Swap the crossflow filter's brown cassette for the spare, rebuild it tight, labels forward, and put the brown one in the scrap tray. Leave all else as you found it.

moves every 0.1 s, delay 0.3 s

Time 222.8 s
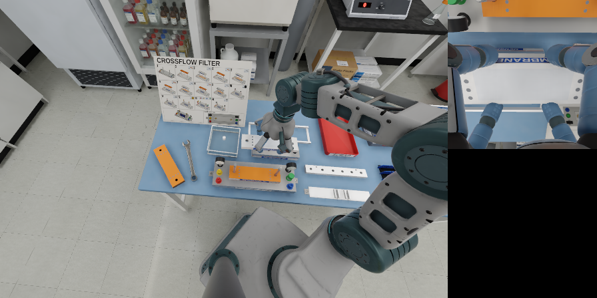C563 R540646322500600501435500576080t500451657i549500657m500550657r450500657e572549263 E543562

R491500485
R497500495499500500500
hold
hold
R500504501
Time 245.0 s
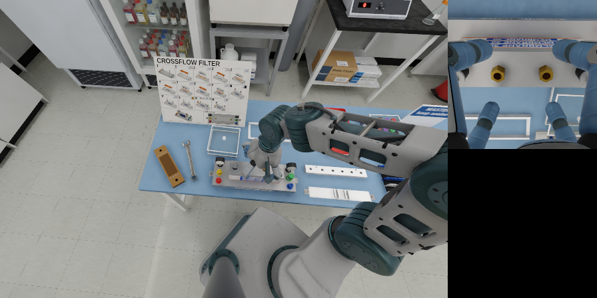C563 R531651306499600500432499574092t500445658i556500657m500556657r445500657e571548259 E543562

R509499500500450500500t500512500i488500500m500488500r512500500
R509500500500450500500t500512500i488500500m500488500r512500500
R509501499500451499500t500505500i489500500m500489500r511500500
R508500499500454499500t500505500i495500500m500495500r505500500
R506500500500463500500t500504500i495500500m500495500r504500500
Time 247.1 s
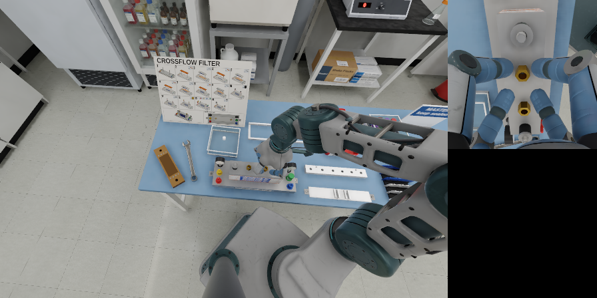C563 R539654305500600500421500438036t500472657i527500657m500527657r473500657e574548257 E543562

R500500499
Rt500511500i489500500m500489500r511500500
Rt500504499i494500498m500493498r506500498
Rt500504500i497500500m500496500r504500500
Rt500505500i496500500m500495500r505500500
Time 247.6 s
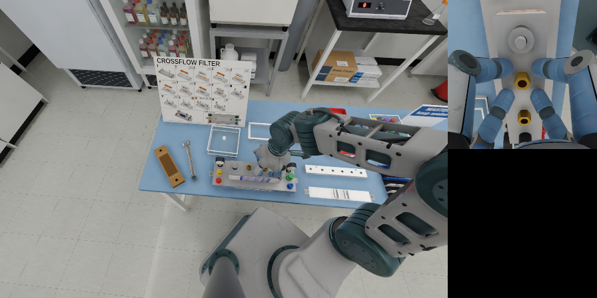C563 R539658305500600500421500438036t500472657i527500657m500527657r473500657e573548259 E543562

Rt500504500i497500501m500497501r503500501
Rt500504500m500496500r504500500
Rt500504498i495500497m500494497r506500497
Rt500510495i486500492m500485492r515500492
Rt500512494i483500491m500482490r518500490
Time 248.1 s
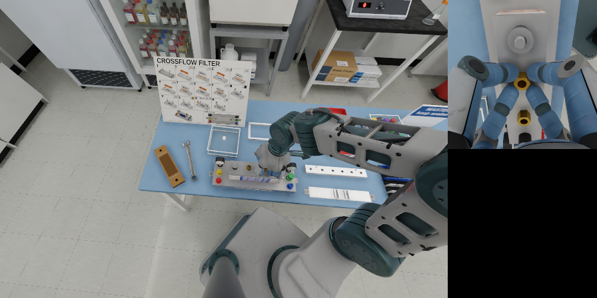C563 R539658305500600500421500438018t500482658i519500657m500519658r481500657e573548259 E543562

hold
Rm500483491
hold
hold
R500490500
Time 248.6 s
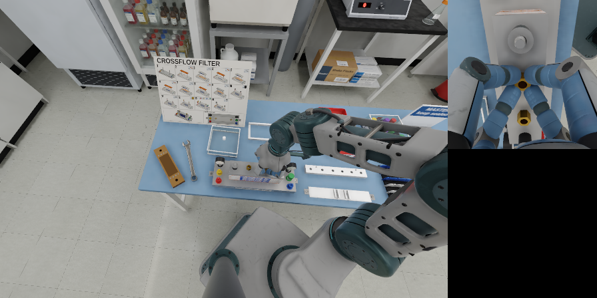C563 R539658305500600500421500438013t500484656i516500656m500516656r484500656e573548259 E543562

R501480500
R503475500500496500500
R506476500500489500500
R512484499500475500500t500512493i483500490m500481489r518500489
R519494498500463500500t500511494i484500491m500482490r517500490
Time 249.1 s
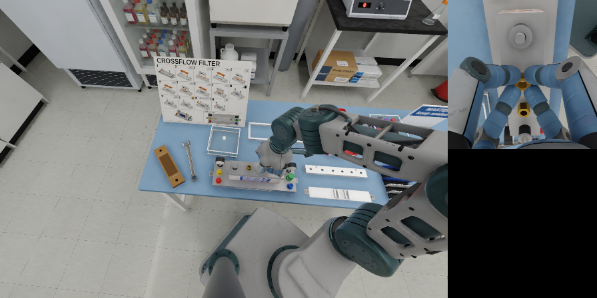C563 R540652305500600500422500438013t500484656i516500656m500516656r484500656e575548257 E543562

R523500498500457499500t500513493i482500490m500480488r520500489
R523501498500457499500t500514492i479500488m500477486r522500487
R517502498500466500500t500515492i478500487m500476485r523500486
R512504498500477500500
R506503500500488499500
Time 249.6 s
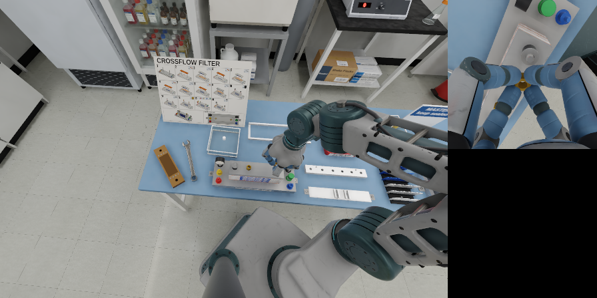C563 R548647305500600500468500405012t500485656i516500656m500516656r485500656e580546251 E543562

R502501500
R500500500500500500500t500513494i481500490m500479488r520500489
Rt500510495i486500493m500483491r515500492
hold
R500501500i485500492
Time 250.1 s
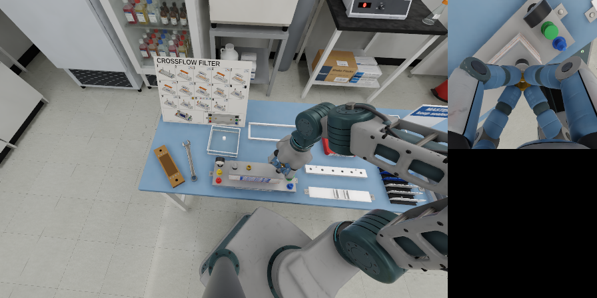C563 R552648304500600500497500400012t500485656i516500656m500516656r485500656e582546249 E543562

R500504500m500483491
R499508500
R499509501
R500509501
hold
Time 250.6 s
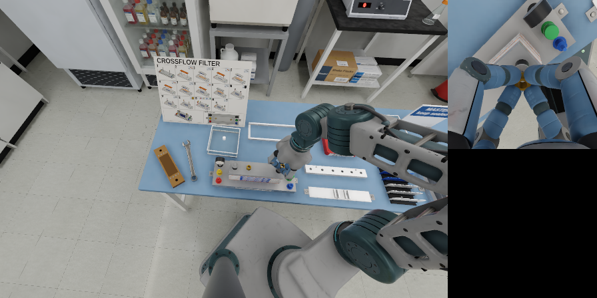C563 R552650304500600500496500400013t500485656i516500656m500516656r484500656e581546249 E543562

hold
R500502500500524500500t500513493i481500489m500479488r519500489
R500502500500548500500t500514492i479500488m500477486r522500487
R500502500500559500500t500515492i478500487m500476485r523500486
R500501500500560500500
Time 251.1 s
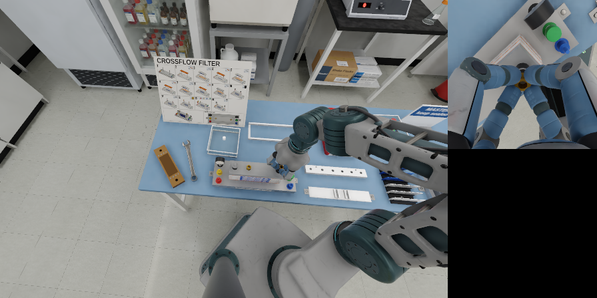C563 R552652304500600500493500400013t500485656i516500656m500516656r484500656e580547251 E543562

R500501500500560500500
R500502500500560500500
R500501500500560501500
R500501500500560501500
R499501500499560500500
